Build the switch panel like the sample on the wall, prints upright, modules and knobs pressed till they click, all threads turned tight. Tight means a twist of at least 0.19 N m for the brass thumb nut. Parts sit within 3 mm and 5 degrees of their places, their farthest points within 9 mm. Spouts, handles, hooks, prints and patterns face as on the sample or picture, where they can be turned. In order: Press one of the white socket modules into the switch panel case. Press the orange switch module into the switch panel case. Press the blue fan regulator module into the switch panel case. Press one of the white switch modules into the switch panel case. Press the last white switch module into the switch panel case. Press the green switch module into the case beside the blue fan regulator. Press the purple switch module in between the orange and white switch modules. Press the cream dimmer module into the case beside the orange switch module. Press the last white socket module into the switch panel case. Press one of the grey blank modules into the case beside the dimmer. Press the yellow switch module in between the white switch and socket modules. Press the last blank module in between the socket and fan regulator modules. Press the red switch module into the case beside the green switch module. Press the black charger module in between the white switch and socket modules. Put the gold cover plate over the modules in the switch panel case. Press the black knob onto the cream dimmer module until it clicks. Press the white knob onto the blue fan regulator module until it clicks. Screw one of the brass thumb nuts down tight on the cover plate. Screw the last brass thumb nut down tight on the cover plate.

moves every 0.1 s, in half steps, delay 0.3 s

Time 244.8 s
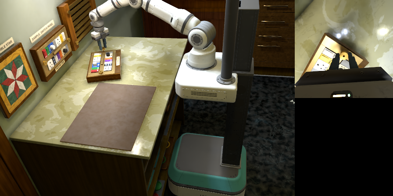C537 R403718683500600500573500569026e476622637

R500508500
R500508500
R502508499
R502506499
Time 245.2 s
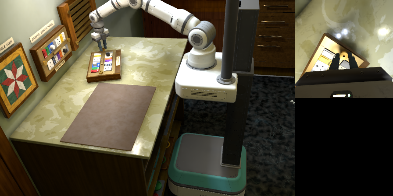C537 R403720683500600500573500569026e475623637

hold
hold
R502502499500532500500
R502502499500566500500
R502500499500596500500
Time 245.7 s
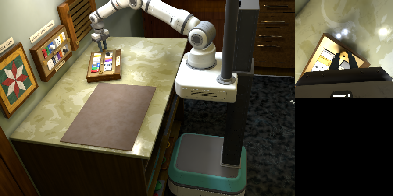C537 R403721683500600500573500569026e475624637

R502500499500614500500
R502500499500622500500
R502500499499622503500
R502500499499624503500
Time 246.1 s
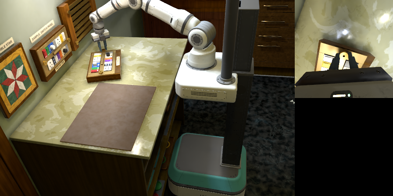C537 R403721683500600500590500544026e475624637

R502500499501624502500
R502500499501624502500
R502500499501622502500
R502500499502622503500
